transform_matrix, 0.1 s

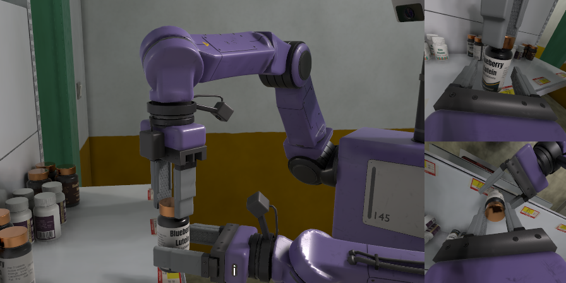R 577 -255 1246, 0 0 -100, 18 98 0, 40. L 576 -258 1180, 35 -94 0, -94 -35 0, 75. Camera 1013 134 1475, -79 -57 -22, -59 81 1
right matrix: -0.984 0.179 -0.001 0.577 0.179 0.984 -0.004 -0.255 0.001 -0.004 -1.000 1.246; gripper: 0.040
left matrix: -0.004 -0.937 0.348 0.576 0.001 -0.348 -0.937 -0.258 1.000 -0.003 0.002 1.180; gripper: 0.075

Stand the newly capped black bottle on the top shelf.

right matrix: -0.984 0.177 -0.002 0.581 0.177 0.984 -0.003 -0.272 0.002 -0.004 -1.000 1.246; gripper: 0.030
left matrix: -0.004 -0.937 0.350 0.572 0.000 -0.350 -0.937 -0.245 1.000 -0.003 0.002 1.180
